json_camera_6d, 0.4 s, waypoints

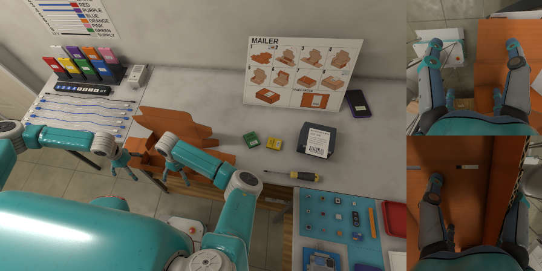R -98 145 940, 10 53 84, -86 47 -19, 126, tips 0 -73 123, 73 0 123, 0 73 123, -73 0 124. L -318 128 964, 14 46 88, -51 -73 46, 126, tips 0 73 123, 73 0 123, 0 -72 123, -70 0 124. Base. Camera 1653, -13 -47 -87
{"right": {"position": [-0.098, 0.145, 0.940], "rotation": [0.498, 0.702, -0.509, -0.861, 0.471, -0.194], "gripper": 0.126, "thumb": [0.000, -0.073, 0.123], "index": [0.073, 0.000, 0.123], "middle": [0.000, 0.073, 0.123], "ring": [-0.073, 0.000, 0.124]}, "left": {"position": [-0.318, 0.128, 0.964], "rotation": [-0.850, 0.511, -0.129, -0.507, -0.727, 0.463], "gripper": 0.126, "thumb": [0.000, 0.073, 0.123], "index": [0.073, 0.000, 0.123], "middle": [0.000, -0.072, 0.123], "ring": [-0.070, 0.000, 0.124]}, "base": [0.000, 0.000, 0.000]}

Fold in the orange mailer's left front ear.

{"right": {"position": [-0.093, 0.157, 0.952], "rotation": [0.497, 0.673, -0.548, -0.864, 0.445, -0.237], "gripper": 0.117, "thumb": [0.000, -0.055, 0.128], "index": [0.072, 0.000, 0.124], "middle": [0.000, 0.071, 0.123], "ring": [-0.054, 0.000, 0.128]}, "left": {"position": [-0.276, 0.144, 0.952], "rotation": [-0.849, 0.512, -0.128, -0.508, -0.727, 0.463], "gripper": 0.126, "thumb": [0.000, 0.073, 0.123], "index": [0.073, 0.000, 0.123], "middle": [0.000, -0.072, 0.123], "ring": [-0.076, 0.000, 0.121]}, "base": [0.000, 0.000, 0.000]}
